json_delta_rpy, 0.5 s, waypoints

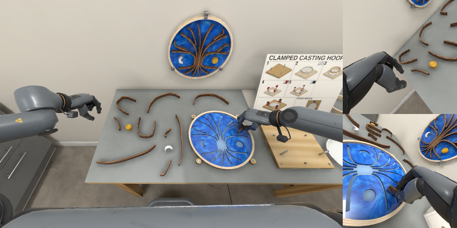R 454 -344 50, 7 8 -99, 71 70 10, 0, tips 16 39 123, 24 54 125, 6 54 124, -13 42 57. L 481 326 133, 0 -1 -100, -97 26 0, 10, tips 17 -28 124, 25 -65 125, 6 -44 75, -13 -41 66. Base. Camera 123 -2 611, 59 -1 -81, -2 -100 0

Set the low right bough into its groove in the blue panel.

{"right": {"position": {"x": -0.4, "y": -0.4, "z": -4.6}, "rotation": {"roll": -0.1, "pitch": 0.3, "yaw": -0.2}, "thumb": {"thumb_x": 4.3, "thumb_y": 26.8, "thumb_z": -11.8}, "index": {"index_x": -1.0, "index_y": -16.5, "index_z": -7.4}, "middle": {"middle_x": 0.0, "middle_y": -12.0, "middle_z": -6.7}, "ring": {"ring_x": 0.2, "ring_y": -0.8, "ring_z": 0.5}}, "left": {"position": {"x": 0.3, "y": 0.2, "z": -0.2}, "thumb": {"thumb_x": 0.3, "thumb_y": 0.3, "thumb_z": -0.5}, "index": {"index_x": 0.3, "index_y": -0.4, "index_z": -0.2}, "middle": {"middle_x": 0.0, "middle_y": -0.1, "middle_z": 0.0}, "ring": {"ring_x": -0.2, "ring_y": -0.1, "ring_z": -0.5}}}
